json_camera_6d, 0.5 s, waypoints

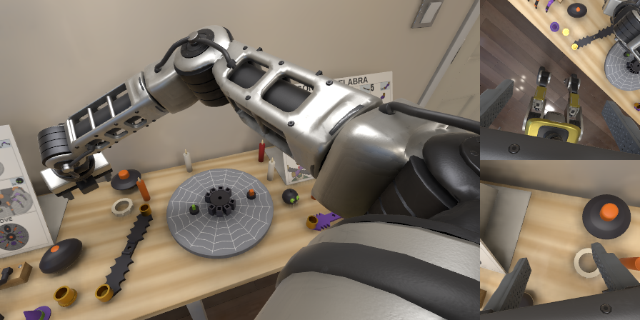R -372 63 559, -36 40 84, 72 -45 52, 76. L -310 -57 95, 0 75 66, 67 -49 56, 110. Base. Head -48 41. Camera 1318, 0 -75 -66
{"right": {"position": [-0.372, 0.063, 0.559], "rotation": [-0.591, -0.796, 0.128, 0.723, -0.453, 0.521], "gripper": 0.076}, "left": {"position": [-0.310, -0.057, 0.095], "rotation": [-0.744, -0.440, 0.502, 0.668, -0.491, 0.559], "gripper": 0.110}, "base": [0.000, 0.000, 0.000], "head": [-0.838, 0.719]}

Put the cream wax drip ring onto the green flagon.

{"right": {"position": [-0.330, 0.110, 0.610], "rotation": [-0.336, -0.868, 0.367, 0.930, -0.242, 0.277], "gripper": 0.076}, "left": {"position": [-0.310, -0.057, 0.095], "rotation": [-0.744, -0.441, 0.502, 0.668, -0.490, 0.560], "gripper": 0.110}, "base": [0.000, 0.000, -0.001], "head": [-0.837, 0.719]}
